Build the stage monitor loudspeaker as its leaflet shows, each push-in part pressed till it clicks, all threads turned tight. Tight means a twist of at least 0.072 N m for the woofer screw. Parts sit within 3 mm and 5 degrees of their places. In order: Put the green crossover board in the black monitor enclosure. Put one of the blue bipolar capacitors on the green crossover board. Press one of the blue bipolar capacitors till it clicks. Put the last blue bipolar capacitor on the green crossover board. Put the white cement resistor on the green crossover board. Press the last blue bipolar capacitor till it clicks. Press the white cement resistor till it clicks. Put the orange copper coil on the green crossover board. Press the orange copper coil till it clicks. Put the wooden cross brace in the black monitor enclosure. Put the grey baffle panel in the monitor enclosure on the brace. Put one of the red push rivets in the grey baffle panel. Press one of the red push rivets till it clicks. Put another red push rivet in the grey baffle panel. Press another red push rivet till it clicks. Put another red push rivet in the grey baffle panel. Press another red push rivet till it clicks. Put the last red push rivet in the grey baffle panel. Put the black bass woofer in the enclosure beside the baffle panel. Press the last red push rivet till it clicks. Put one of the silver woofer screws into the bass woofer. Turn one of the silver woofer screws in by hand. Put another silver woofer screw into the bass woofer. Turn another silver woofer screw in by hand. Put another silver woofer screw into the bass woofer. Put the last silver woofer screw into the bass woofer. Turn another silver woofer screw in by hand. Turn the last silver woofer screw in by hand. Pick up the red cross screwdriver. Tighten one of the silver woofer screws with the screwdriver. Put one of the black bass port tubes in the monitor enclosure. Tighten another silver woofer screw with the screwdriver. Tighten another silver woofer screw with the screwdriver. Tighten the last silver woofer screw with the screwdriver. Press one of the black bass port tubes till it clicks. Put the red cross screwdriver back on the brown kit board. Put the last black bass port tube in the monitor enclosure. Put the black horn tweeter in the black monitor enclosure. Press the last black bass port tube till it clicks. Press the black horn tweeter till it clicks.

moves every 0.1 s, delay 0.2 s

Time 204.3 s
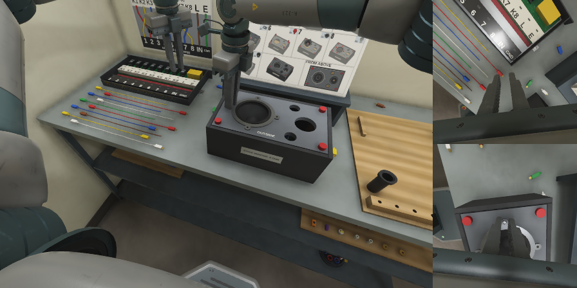C550 R512598369500600500548500588015e577522314 L466591409500600500579500561020e408518347

R500499499500436500500
R501499499500436500500
R501499498500436500500
R501499498500435500500e499510503
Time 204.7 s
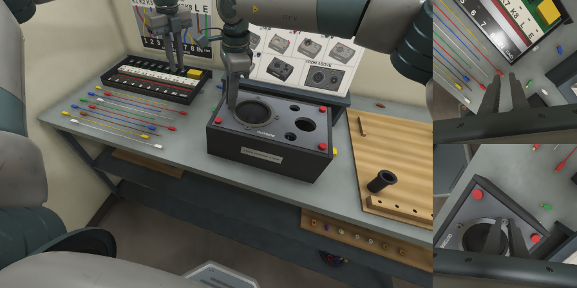C550 R512598369500600500472500596015e578527315 L466590409500600500579500561020e408518347

R501499498500436500500
R501499499500436500500
R500499499500436500500
R500499499500435500500
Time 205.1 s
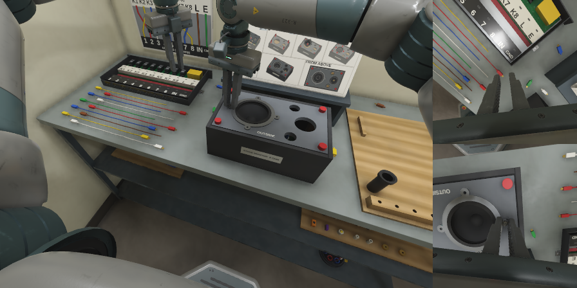C550 R512598369500600500412500548015e579530316 L466591409500600500579500561020e408518347

R500499498500437500500
R501499498500453500500
R501500498500475500500
R501499499
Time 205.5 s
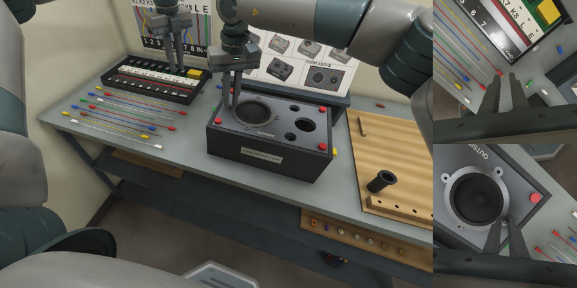C550 R512598369500600500404500472015e579533317 L466591409500600500579500561020e408518347

hold
hold
R500499499500500500485
hold
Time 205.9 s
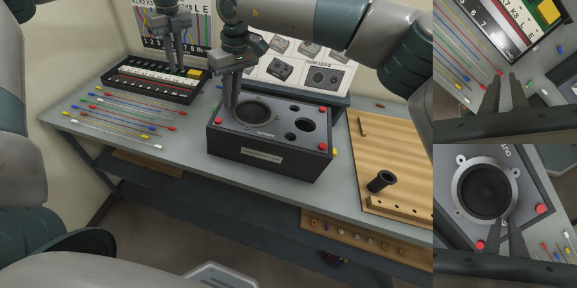C550 R512599369500600500412500452015e579534317 L466591409500600500579500561020e408519347

R501499499
hold
R501499499501501500500
R501499499501517500500
R501499499501539500500e499495499
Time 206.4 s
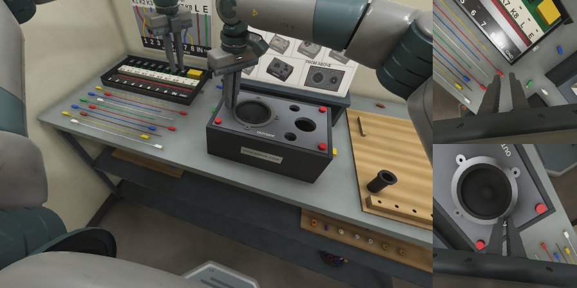C550 R512599369500600499413500452008e579534317 L466591410500600500579500561020e408519347

R501499499500556500500
R501499499500563500500
R501499499500564500500
R501499499500564500500
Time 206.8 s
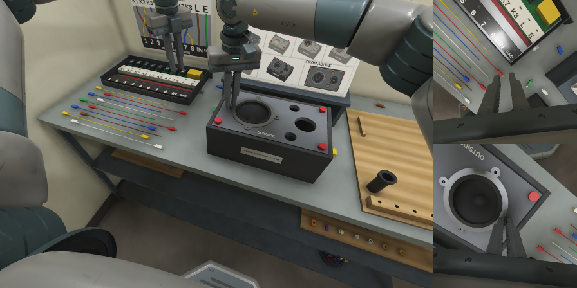C550 R512599369500600500400500496008e579532317 L466591410500600500579500561020e408519347

R501499499500564500500
R501499499501564499500e496490498
R501499499501564499500
R501499499500564499500
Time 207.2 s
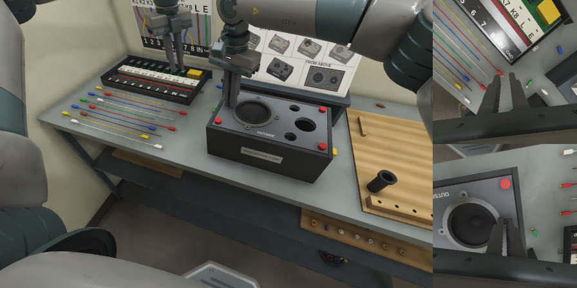C550 R512599369500600499426500568008e579530316 L466591410500600500579500561020e408519347

R501499499500565500500
R501499499500565500500
R501499499501564500500e495489498
R501499499501564500500
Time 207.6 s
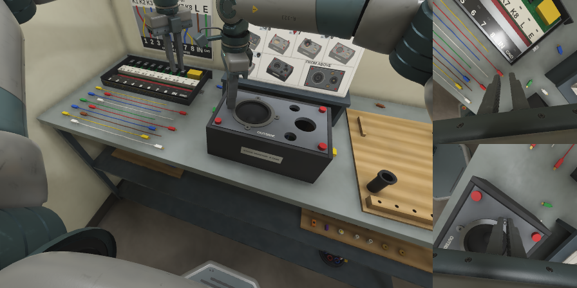C550 R512599369500600499496501600008e578526315 L466591410500600500579500561020e408519347

R501499499501564499500
R501499499501564499500
R501499499500564499500
R501499499500564500500
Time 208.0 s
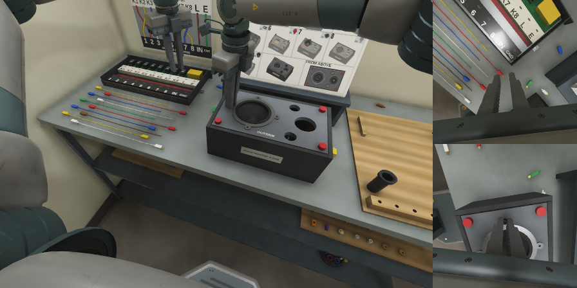C550 R512598369500600499567501574008e577522314 L466590410500600500579500561020e408518347

R501499499500565500500e491486497
R501499499501565499500
R501499499501564499500
R501499499500564499500
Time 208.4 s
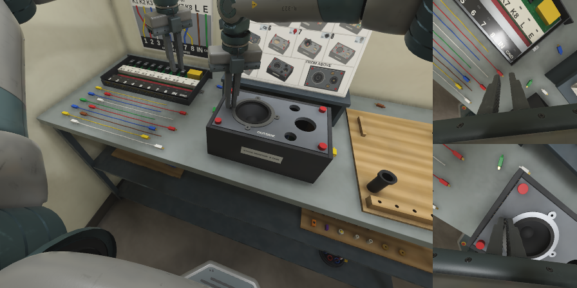C550 R512599369499600499600501504007e575518313 L466591410500600500579500561020e408519347

R501499499500564499500
R501499499500564499500
R501499499501564499500
R501499499501564499500
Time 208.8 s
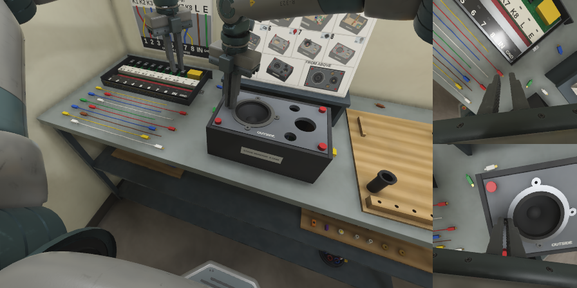C550 R512599369500600499574500433007e572512311 L466591410500600500579500561020e408519347

R501499499501565500500
R501499499500563500500
R501499499500547500500
R501499499500525499500
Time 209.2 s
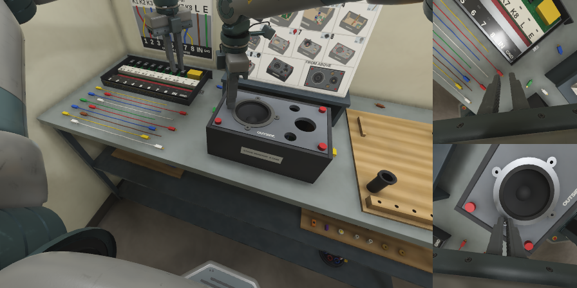C550 R512599369500600500505500400007e568506309 L466591410500600500579500561020e408519347

hold
hold
hold
R501499499500500500513
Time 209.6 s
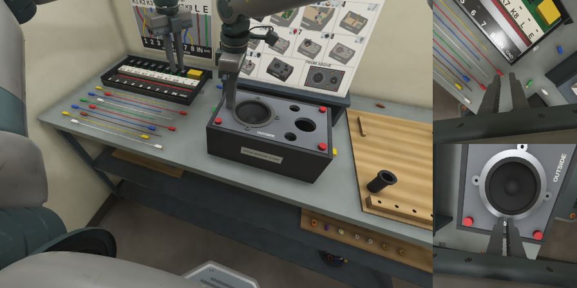C550 R512599369500600500473500404007e565504308 L466591410500600500579500561020e408519347

hold
hold
hold
hold
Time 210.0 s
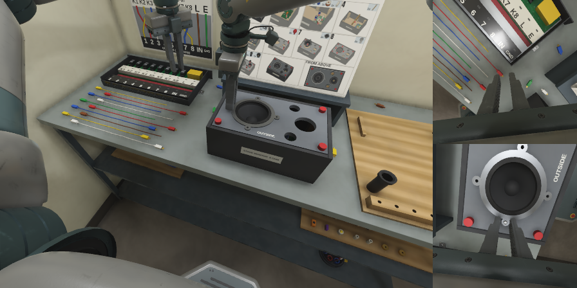C550 R512599370500600499473500404020e565504308 L466591410500600500579500561020e408519347

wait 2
R501489498501496500500
R505481498500491500500 L502499498
R522477496500485500500 L509499494
R542481494500481500500 L519499488
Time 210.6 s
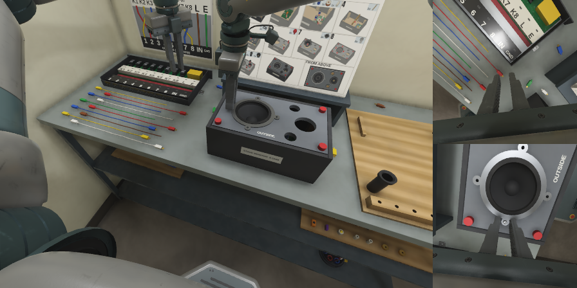C550 R512597369500600500476500403020e565503308 L466591409500600500579500561020e408519347

R558487492500478501500 L534498480
R565493491500477501500e554498487 L547498473e523492505
R567498490500476500500e553501487 L555498468e528490506
R567499490500476500500 L557499466e532490506
